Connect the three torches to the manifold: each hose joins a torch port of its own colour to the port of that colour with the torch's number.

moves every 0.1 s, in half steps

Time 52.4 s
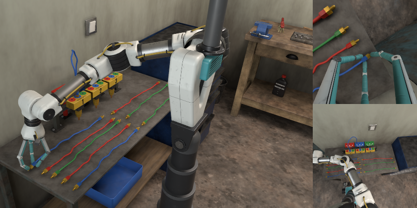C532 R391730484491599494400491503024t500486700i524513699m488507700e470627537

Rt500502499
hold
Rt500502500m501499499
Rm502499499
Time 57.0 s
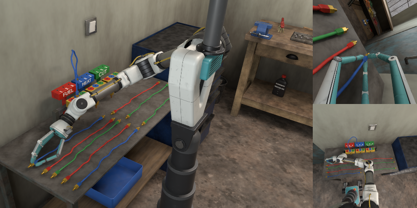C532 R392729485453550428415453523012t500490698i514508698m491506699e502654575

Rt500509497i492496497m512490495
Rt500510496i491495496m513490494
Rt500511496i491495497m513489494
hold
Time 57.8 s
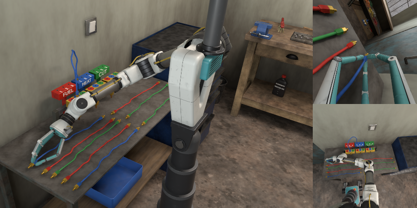C532 R392728485453550428415453523009t500491698i511506696m492506699e502654575

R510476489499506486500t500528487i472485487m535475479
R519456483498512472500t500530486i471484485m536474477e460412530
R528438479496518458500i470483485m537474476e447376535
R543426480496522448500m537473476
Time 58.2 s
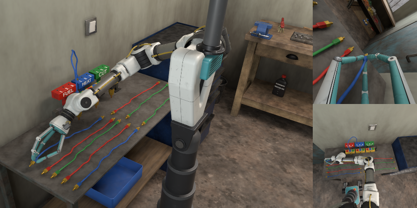C532 R395722483456556430411466529007t500492697i510507696m492505699e497643579

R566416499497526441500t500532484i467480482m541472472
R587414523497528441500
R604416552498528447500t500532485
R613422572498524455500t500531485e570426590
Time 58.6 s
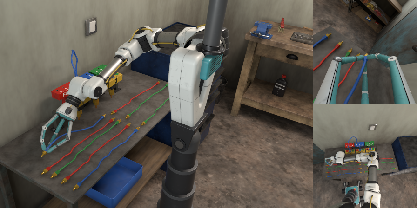C532 R408710488465567435410494543007t500492697i510507696m492505699e497626589

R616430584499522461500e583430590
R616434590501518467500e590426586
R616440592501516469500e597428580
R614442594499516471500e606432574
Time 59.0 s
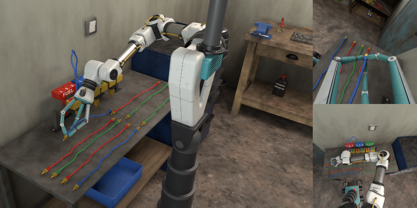C532 R427700503470573438415510552007t500492697i510507696m492505699e510615603

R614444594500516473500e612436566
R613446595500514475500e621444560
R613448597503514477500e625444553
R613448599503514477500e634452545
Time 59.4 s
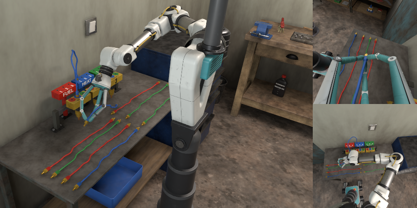C532 R445692519475577441422520559007t500492697i510507696m492505699e529606613

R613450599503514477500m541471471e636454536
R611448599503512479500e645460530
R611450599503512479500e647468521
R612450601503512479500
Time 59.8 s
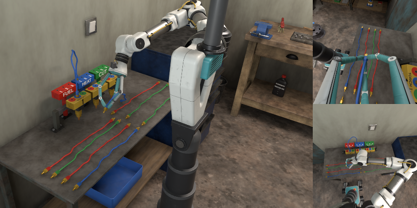C532 R462685536479580444430527566007t500492697i510507696m492505699e551599618

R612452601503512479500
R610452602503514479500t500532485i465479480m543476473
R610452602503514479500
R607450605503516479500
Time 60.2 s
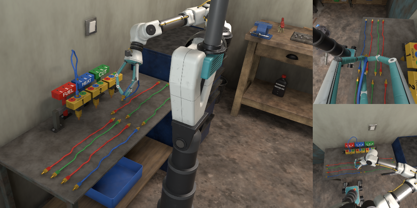C532 R480678553483583446438534571008t500495696i505513696m488501699e575597618

R605450607505516476500
R604452609505518476500
R601452614506520474500t500513496i492477493m523501492
R595454617508522471500t500503502i509489506m513506500
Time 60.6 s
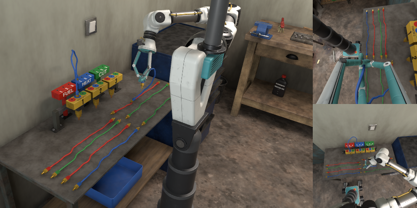C532 R497671571488586450451539578025t500514689i479504684m509481688e594598614

R582456625509526467500t500497504i516493509m506510503
R558462626511532460500t500496504i518494509m505511503
R507478618514538456500t500494505i520495510m502512504
R449496598518542453500t500493505i522496510m500513505e395468535
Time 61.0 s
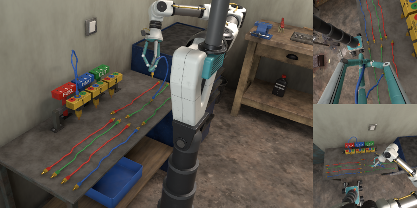C532 R505666591498590456473542587022t500513693i480506688m507482692e599598612

R396518563519540457500t500493505i523496510m500514505e346456544
R362532534518536461500t500493505m500514505
R348538517519534467500t500492505i523496509m499515505
R345540514518532471500t500492504m499515504
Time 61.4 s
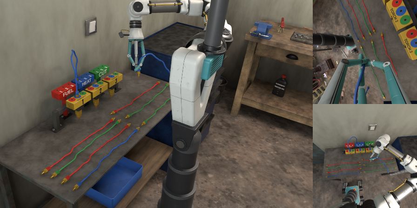C532 R485671599509592463500537593019t500512696i483508691m505483695e573591618

R347540523518532473500t500492504m499515504
R355538540518530473500i522495508m499515504
R375530570519530475500t500492503m498515504e329496472
R399524595518526479500t500492503
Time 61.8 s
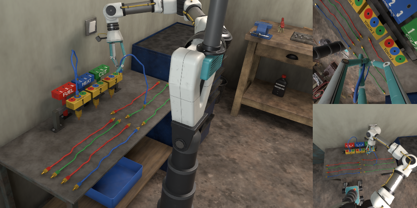C532 R463677607518593469521527594018t500511696i484508692m504483695e542589616

R427516609517524484500
R449514606513518487500t500492503m499516504
R470522583510514491500
R484528553507508494500
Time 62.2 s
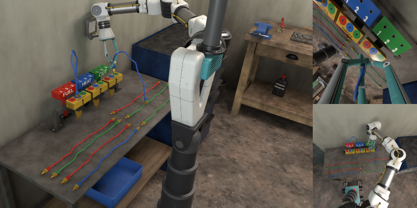C532 R455681623522594473532520593018t500510696i484509692m504483695e525592611

R494524526m499516504
R498512509
hold
hold
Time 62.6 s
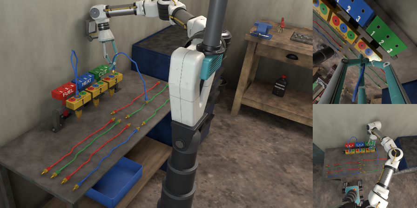C532 R454684625522594474533518593018t500510696i484509692m504483695e522594610

R501498496502500500500
hold
hold
R513486493503496503500i522495507
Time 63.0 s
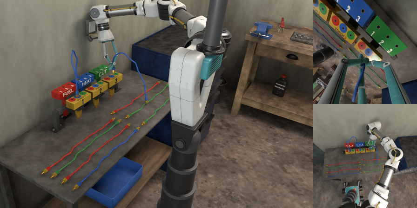C532 R454684625523594474533518593018t500510696i484509692m504483695e521594610

R528476489503492505500
R548460487507486511500
R563450481507480513500e599468530
R576444480508476515500e616464528
